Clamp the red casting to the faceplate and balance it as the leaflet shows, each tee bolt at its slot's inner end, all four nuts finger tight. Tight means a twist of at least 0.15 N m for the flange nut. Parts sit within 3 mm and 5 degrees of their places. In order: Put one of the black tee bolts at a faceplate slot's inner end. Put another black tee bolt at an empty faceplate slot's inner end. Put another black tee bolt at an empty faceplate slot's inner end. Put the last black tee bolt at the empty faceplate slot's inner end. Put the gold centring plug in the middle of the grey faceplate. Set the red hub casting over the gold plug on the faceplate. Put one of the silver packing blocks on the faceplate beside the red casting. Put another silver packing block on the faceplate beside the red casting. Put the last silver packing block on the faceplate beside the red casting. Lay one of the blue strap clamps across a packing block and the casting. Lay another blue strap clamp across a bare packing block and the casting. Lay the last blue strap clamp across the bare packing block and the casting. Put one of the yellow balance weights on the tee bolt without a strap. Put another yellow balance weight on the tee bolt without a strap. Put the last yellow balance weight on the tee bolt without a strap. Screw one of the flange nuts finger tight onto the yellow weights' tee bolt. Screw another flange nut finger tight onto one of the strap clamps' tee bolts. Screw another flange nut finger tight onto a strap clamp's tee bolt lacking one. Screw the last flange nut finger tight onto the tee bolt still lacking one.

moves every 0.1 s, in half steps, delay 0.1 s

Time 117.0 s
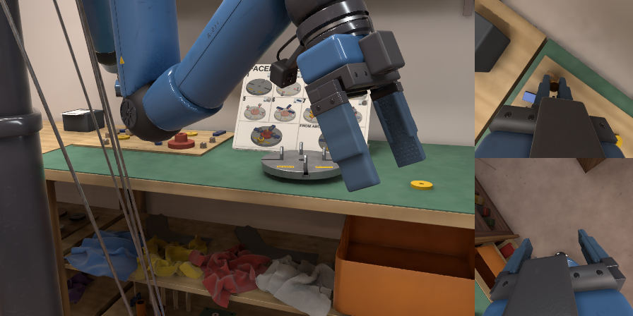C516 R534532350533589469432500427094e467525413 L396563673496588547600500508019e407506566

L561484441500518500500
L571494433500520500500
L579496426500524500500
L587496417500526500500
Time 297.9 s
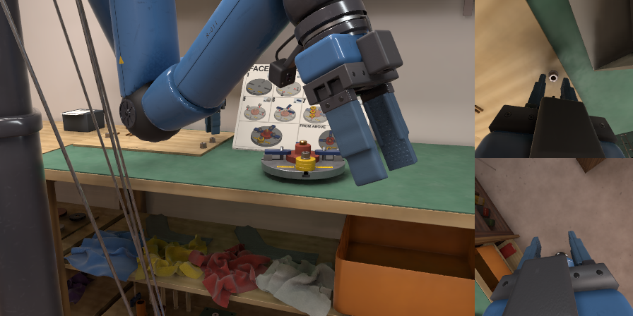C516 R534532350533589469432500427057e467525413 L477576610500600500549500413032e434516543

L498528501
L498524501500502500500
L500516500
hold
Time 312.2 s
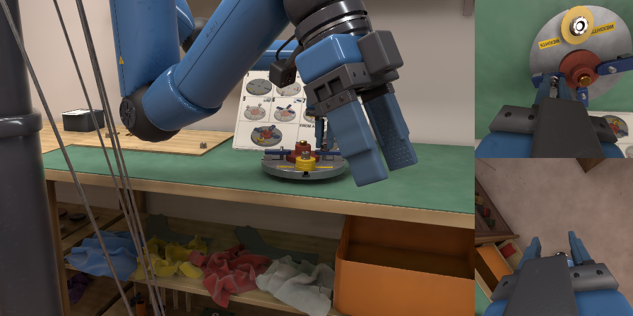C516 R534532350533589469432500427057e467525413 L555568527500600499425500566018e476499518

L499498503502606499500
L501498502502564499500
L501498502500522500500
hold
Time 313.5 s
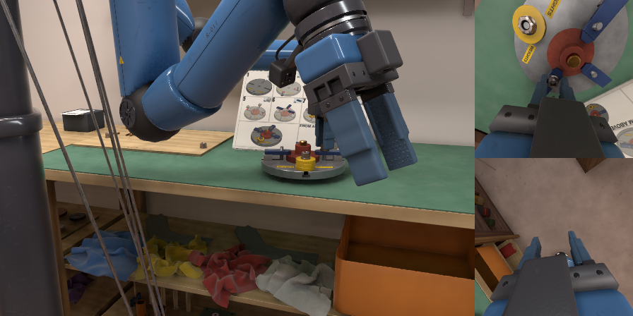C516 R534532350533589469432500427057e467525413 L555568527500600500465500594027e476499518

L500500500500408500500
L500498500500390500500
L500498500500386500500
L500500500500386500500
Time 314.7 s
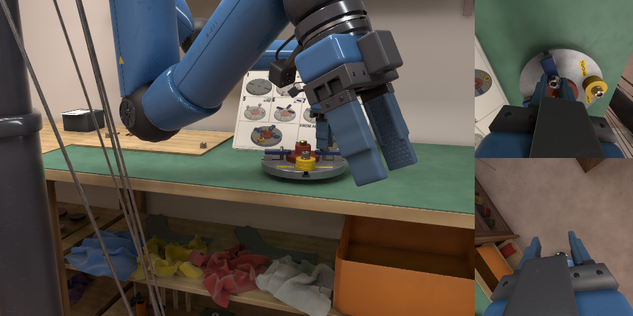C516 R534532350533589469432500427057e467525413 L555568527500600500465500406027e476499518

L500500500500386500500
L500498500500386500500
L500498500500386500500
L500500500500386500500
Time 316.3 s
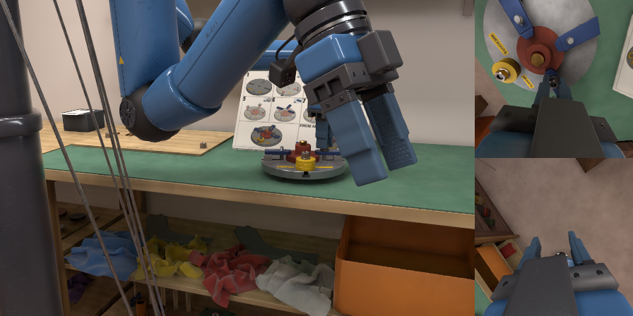C516 R534532350533589469432500427057e467525413 L555568527500600500564500577018e476499517

L500500500500508500500
L500500500500548500500
L500500500500592500500
L500500500500610500500
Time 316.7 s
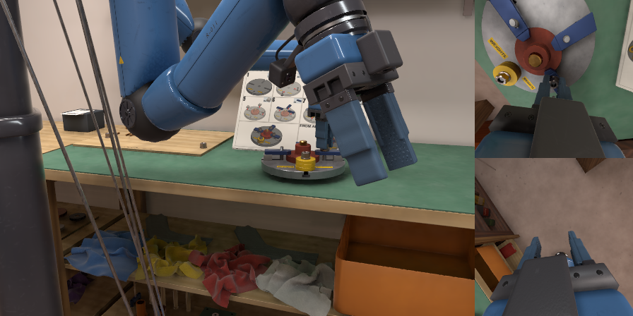C516 R534532350533589469432500427057e467525413 L555568527500600500582500558018e476499517

L499500498498614501500
L497500499498614501500
L497500499500614500500
L497500499500612500500
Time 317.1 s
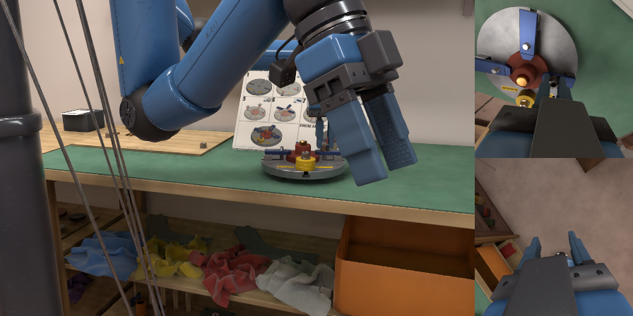C516 R534532350533589469432500427057e467525413 L555568527501600500597499475018e476499517

L497500499501614502500
L497500499501614502500
L498500501501614502500
L498500501501614502500
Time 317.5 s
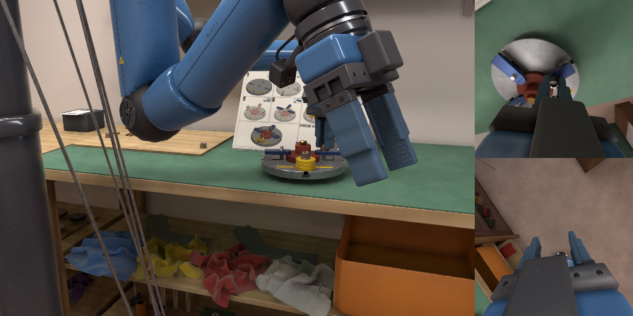C516 R534532350533589469432500427057e467525413 L555568527501600500543500410018e476499517

L498500501500614500500
L498500501500614500500
L498500501501614502500
L498500501501614502500
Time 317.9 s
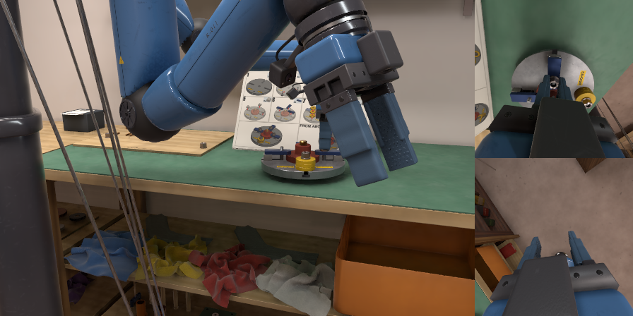C516 R534532350533589469432500427057e467525413 L555568527501600499458500409018e476499517

L498500501500614500500
L498500501502614499500
L499500503502614499500
L499500503500614500500
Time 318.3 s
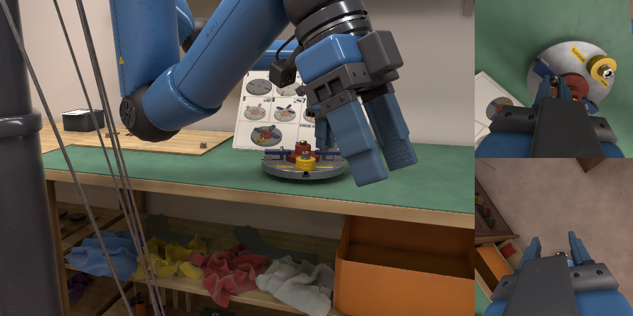C516 R534532350533589469432500427057e467525413 L555568527500600500404500474018e476499517

L499500503500614500500
L501500502502612499500
L501500502502614499500
L501500502502614499500
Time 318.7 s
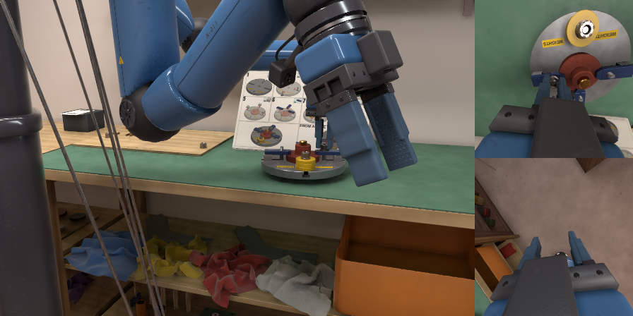C516 R534532350533589469432500427057e467525413 L555569527500600499417500556018e476498518

L501500502500606500500
L501500502500566500500
hold
hold
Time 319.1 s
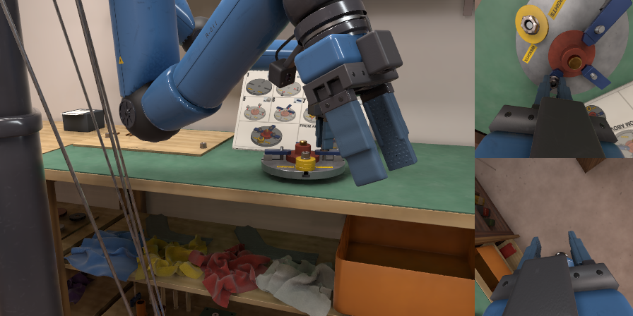C516 R534532350533589469432500427057e467525413 L555569527499600500466500594018e476498518

hold
L500500500502500499515
L500500500502500499509
hold
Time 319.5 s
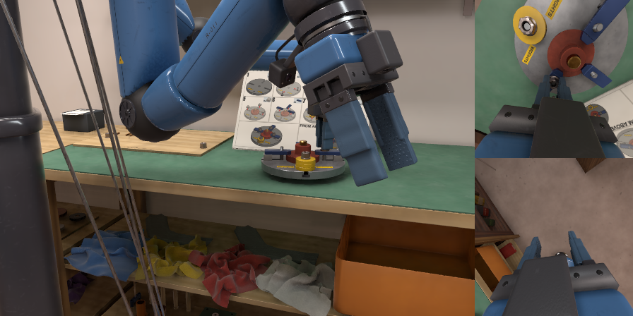C516 R534532350533589469432500427057e467525413 L555569527500600500466500594025e476498517

hold
L500500500500474500500
L500500500500428500500
L500500500500398500500
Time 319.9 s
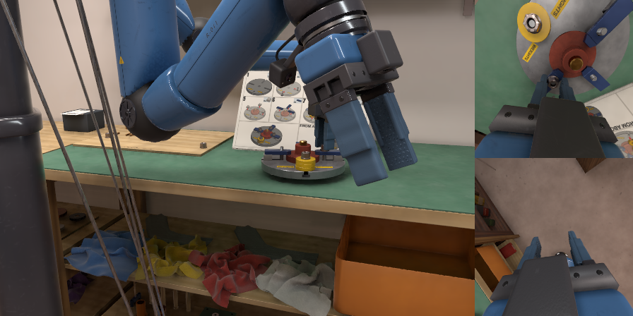C516 R534532350533589469432500427057e467525413 L555569527500600500443500582027e476498517

L500498500500388500500
L500498500500386500500
L500500500500386500500
L498500501500386500500
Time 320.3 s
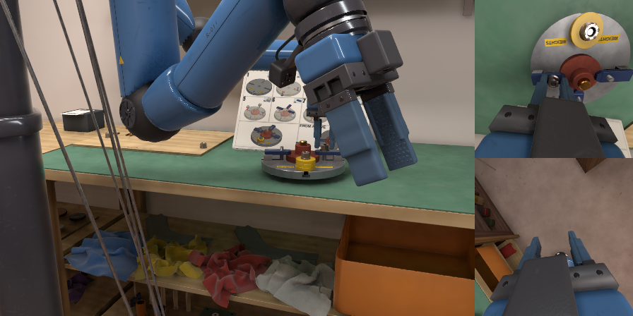C516 R534532350533589469432500427057e467525413 L555569527500600500400500510027e476498518

L498500501500386500500
L500500500500388500500
L500500500500386500500
L500498500500386500500
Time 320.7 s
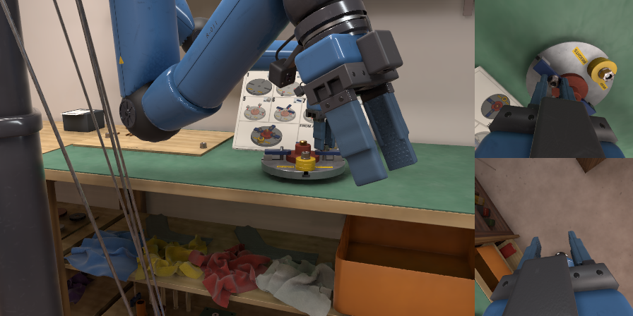C516 R534532350533589469432500427057e467525413 L555569527500600500429500430027e476499518

L499498498500386500500
L499500498500386500500
L500500500500388500500
L500500500500388500500
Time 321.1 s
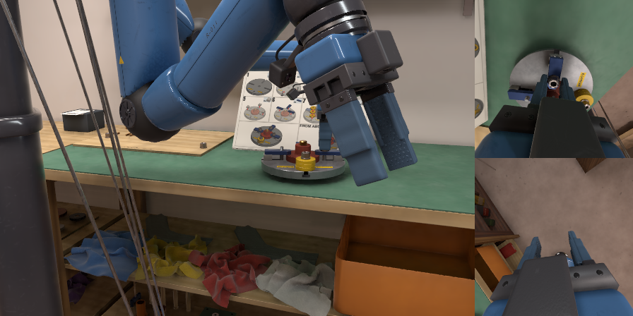C516 R534532350533589469432500427057e467525413 L555569527500600500507500400027e476499517

L500498500500386500500
L500500500500386500500
L500500500500386500500
L500498500500386500500
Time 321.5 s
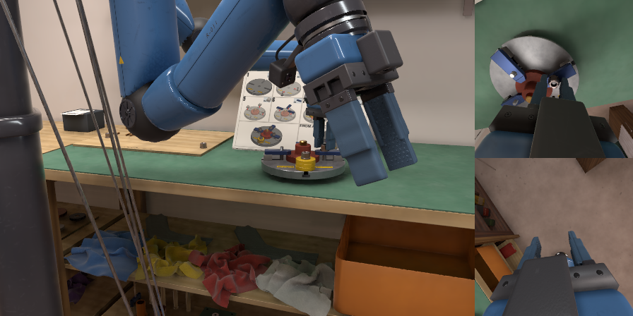C516 R534532350533589469432500427057e467525413 L555569527500600500581500441027e476499517

L500498500500386500500
L498500501500386500500
L498500501500386500500
L500500500500386500500
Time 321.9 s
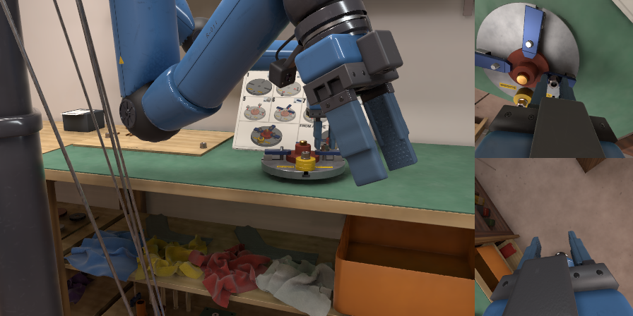C516 R534532350533589469432500427057e467525413 L555569527500600500597500525027e476498517

L500500500500386500500
L500498500500412500473
L500498500500458500500
L500500500
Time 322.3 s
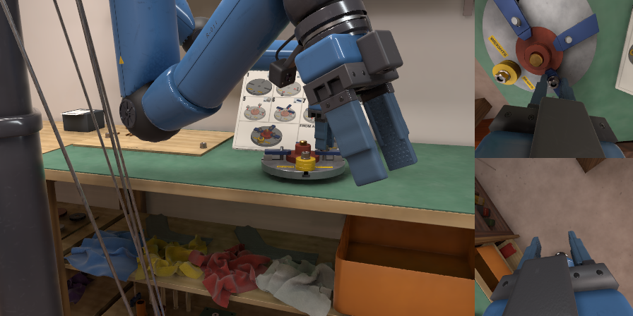C516 R534532350533589469432500427057e467525413 L555569527499600500564500577019e477498517

hold
hold
hold
L500500500500524500500
L500500500499568498500
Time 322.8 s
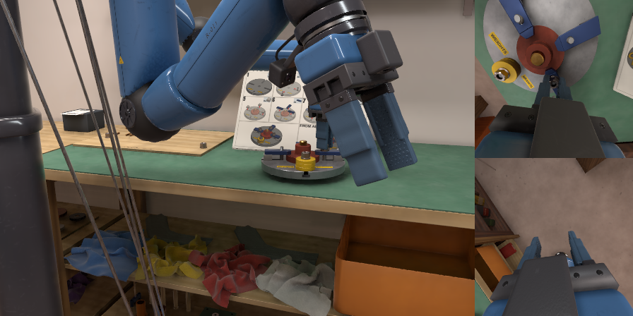C516 R534532350533589469432500427057e467525413 L555569527500600500570500572018e477498517

L500500500499596498500
L500500500500604500500
L500500500500606500500
L498500501500606500500
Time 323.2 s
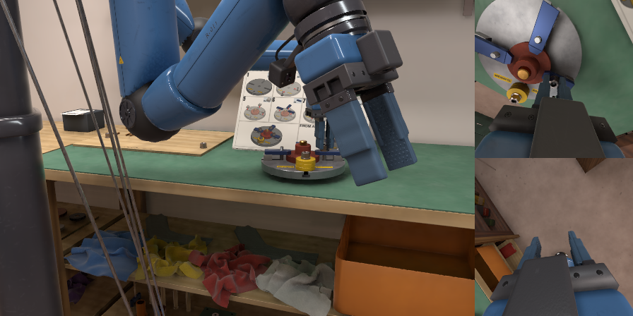C516 R534532350533589469432500427057e467525413 L555569527500600500600500503018e476499517

L497500499500604500500
L497500499500604500500
L500500500501606502500
L500500500499606503500
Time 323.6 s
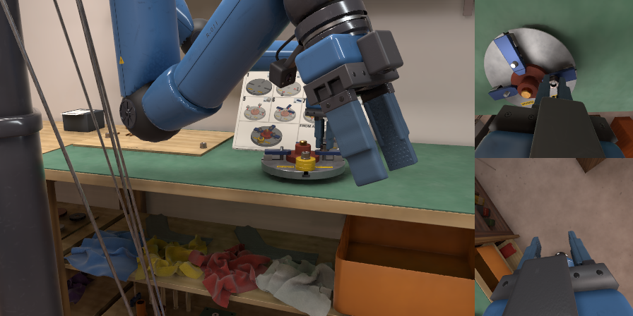C516 R534532350533589469432500427057e467525413 L555569527500600500571500430018e476499517

L498500501498604501500
L497500499500606500500
L497500499500606500500
L498500501500604500500
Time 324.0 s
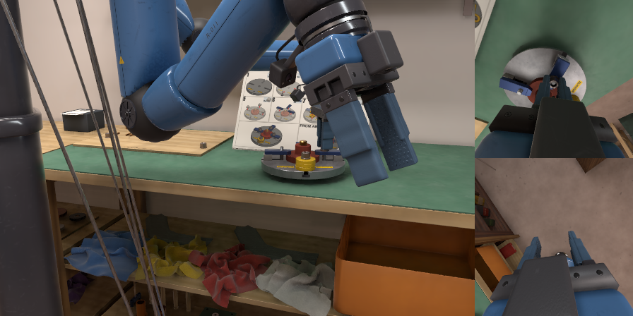C516 R534532350533589469432500427057e467525413 L555569527500600500499500400018e476499517

L498500501500606500500
L498500501501606502500
L498500501501604502500
L498500501500606500500
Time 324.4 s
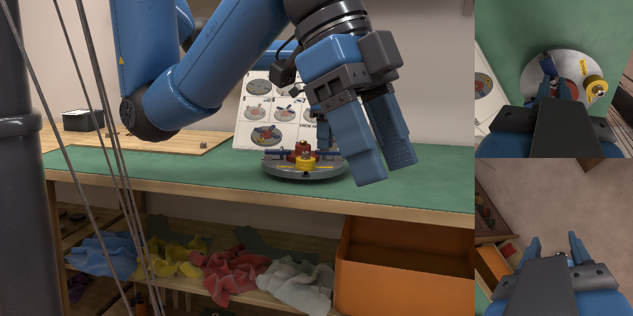C516 R534532350533589469432500427057e467525413 L555569527500600500427500431018e476498517

L498500501500606500500
L498500501500606500500
L498500501500584500500
L500500500500542500500
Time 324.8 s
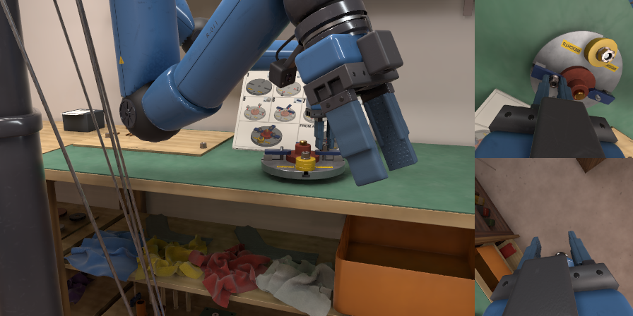C516 R534532350533589469432500427057e467525413 L555569527500600500400500497021e476499518

hold
hold
L497500499500502500514
L497500499500502500507
hold
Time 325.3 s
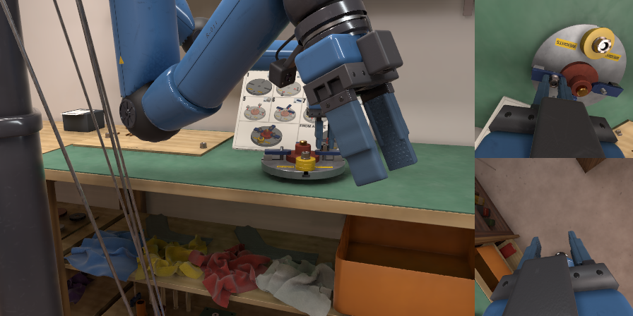C516 R534532350533589469432500427057e467525413 L555569527500600500400500502021e476499517

L499500498500500500500
L500498500
hold
hold
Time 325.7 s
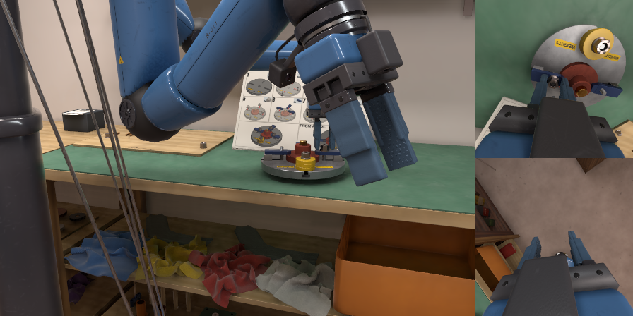C516 R534532350533589469432500427057e467525413 L555569527500600500400500502028e476499517

hold
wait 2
L500482500
L498462501500500500505
L486446507500492500500
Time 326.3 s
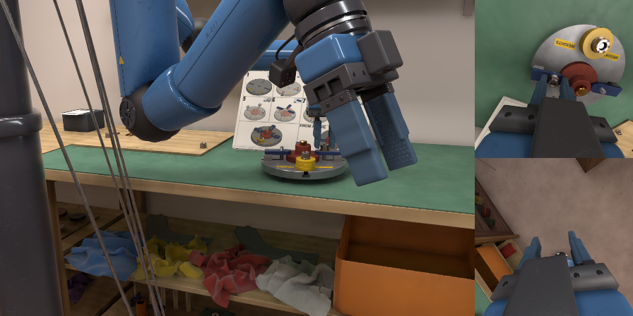C516 R534532350533589469432500427057e467525413 L555566527500600500400500502028e475499517

L470442517500484500500
L452464531500474500500
L434490541501464502500
L420502549499456503500
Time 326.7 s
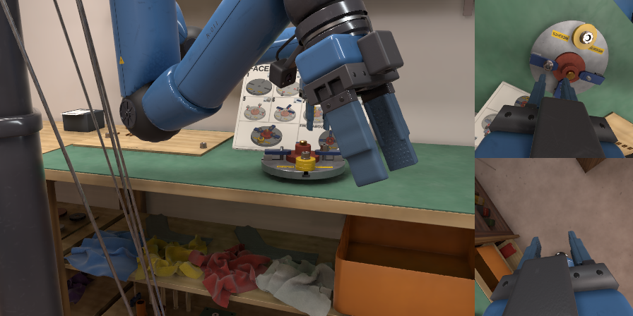C516 R534532350533589469432500427057e467525413 L547556532501600500401501487033e466507519

L413506553498452501500
L403508559500446500500
L392508565501440502500
L385508570501436502500
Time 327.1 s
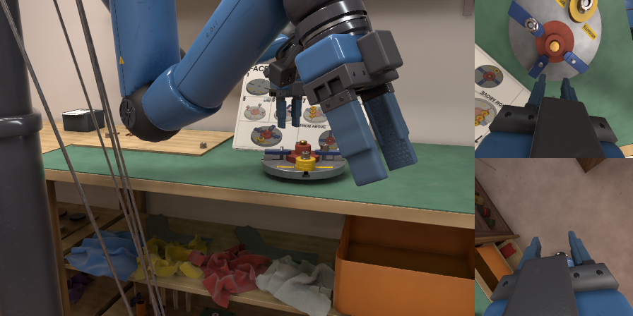C516 R534532350533589469432500427057e467525413 L527558545501600500413500450033e449516522

L383508571500436500500
L383508571500436500500
L382510573501434502500
L384510573501434502500
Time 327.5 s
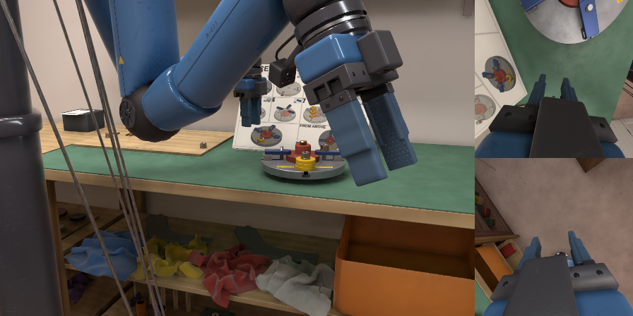C516 R534532350533589469432500427057e467525413 L501559560501600500447501415033e432522522

L384512573501436502500
L384512573501436502500
L383512571501434502500
L384512573501434502500
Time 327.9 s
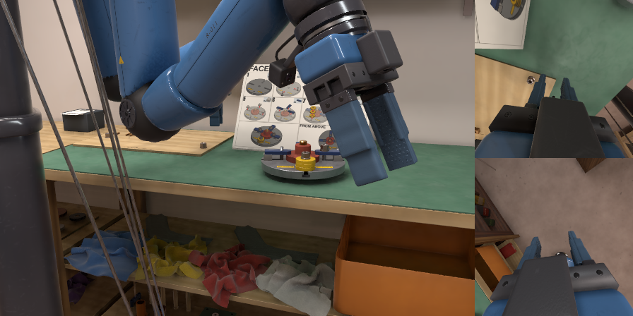C516 R534532350533589469432500427057e467525413 L475561576501600500494500400033e421524520

L384514573501436502500
L382514573501436502500
L382516573499434503500
L384516573501434502500
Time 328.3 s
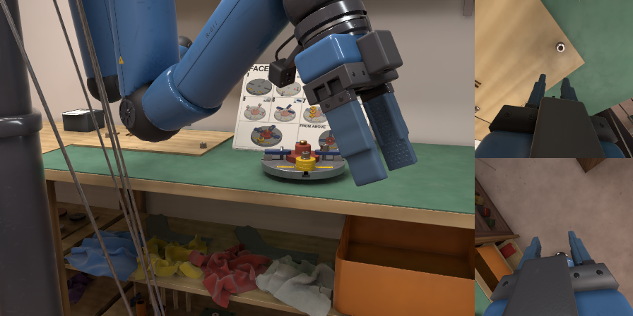C516 R534532350534589469432500427057e467525413 L450564592501600500543499410033e417524522

L384516573501436502500
L383516575501436502500
L383516575501434502500
L384516573501436502500
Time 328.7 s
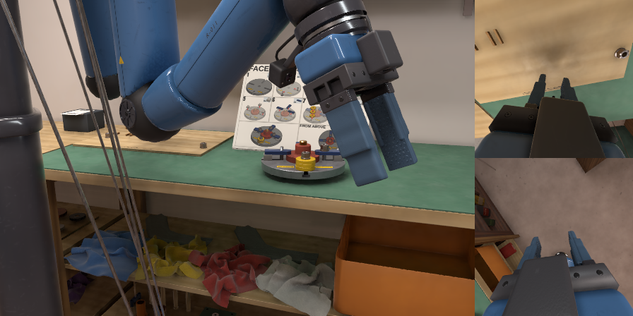C516 R534532350533589469432500427057e467525413 L424568608501600499581499441033e414522532

L384518573501436502500
L384518573501436502500
L387516569501438502500
L403514559501446502500
